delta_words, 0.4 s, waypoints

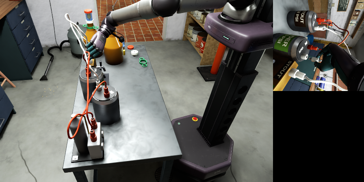R -244 489 829, -76 63 -14, 18 0 -98, 5, tips 15 33 124, 17 60 125, 7 46 63, -10 44 55, -22 42 50. Base. Camera 726, 0 65 76, 100 0 0

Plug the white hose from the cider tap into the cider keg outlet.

R down 3 near 1 tipnear 4 close 5t502515495i502484494m500500500r500500500l500500500 B500500500
